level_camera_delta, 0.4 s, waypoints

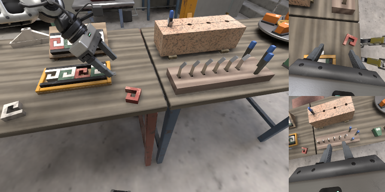R 328 68 330, -11 82 56, 98 0 19, 33. L -111 286 381, 57 82 1, 1 0 -100, 81. Base. Camera 378, 0 76 65, 100 0 0

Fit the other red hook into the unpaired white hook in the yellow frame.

R500500500 L566505442499522500500 B500500500
